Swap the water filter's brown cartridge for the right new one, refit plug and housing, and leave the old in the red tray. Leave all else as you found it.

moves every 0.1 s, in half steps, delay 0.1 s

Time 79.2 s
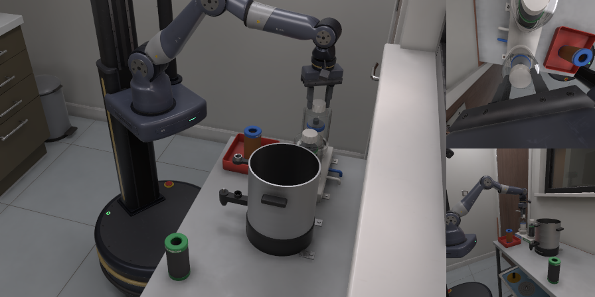C536 R569687562500600500401500484043e493613596

hold
hold
hold
R496496499
R494496499
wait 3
R498502502
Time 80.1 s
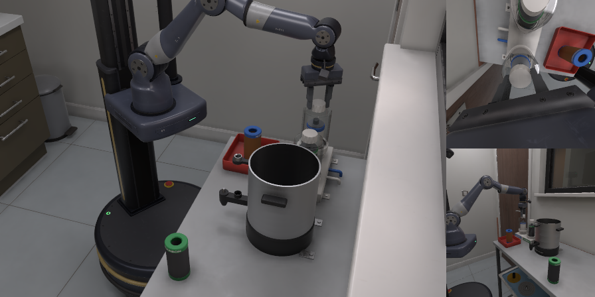C536 R568687562500600500401500485043e492613596

R498506502
R498510502
R498510500
R498510500
R496508499
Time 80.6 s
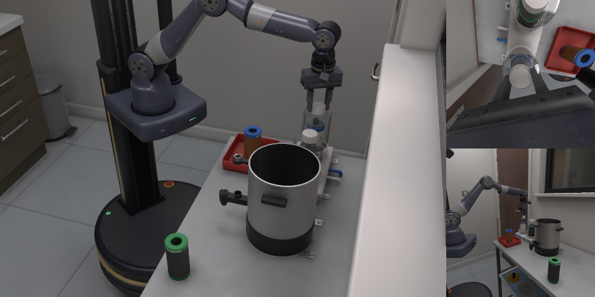C536 R569690562500600500401500485043e493613596

R496504499
R496500499
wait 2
R496502499500522500500
R498502498500550500500
R496502499500576498500
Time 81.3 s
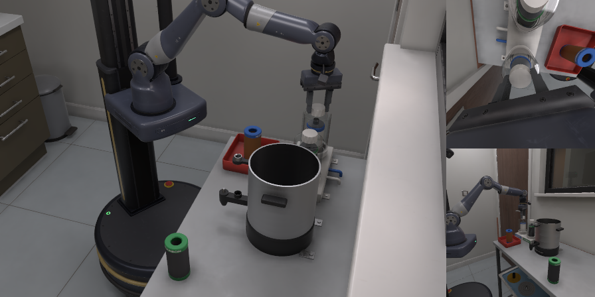C536 R569691562500600500400500491043e493614595

R496502499500598498500
R496502499500608498500
R496502499500608498500
R496502499500608498500
R494502499499610496500
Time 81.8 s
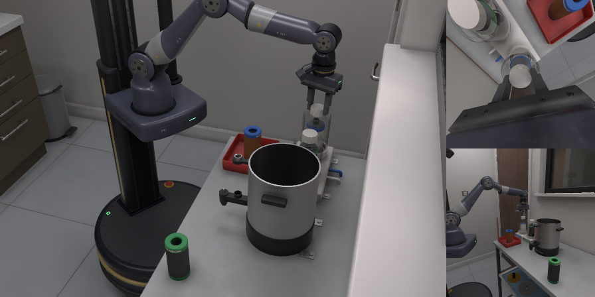C536 R569691562499600500428499570043e494614595

R494502499497610496500
R494502501498608498500
R494502501498610498500
R494502501498610498500
R494502501498610498500
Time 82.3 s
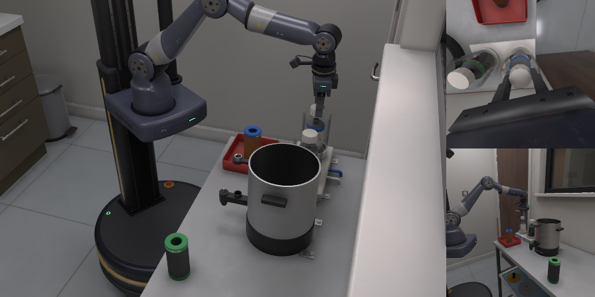C536 R569691561500600501521499598043e493614595

R494502501498608500500
R494502503498608500500
R494502503498610500500
R494502503498610500500
R494502503500610500500
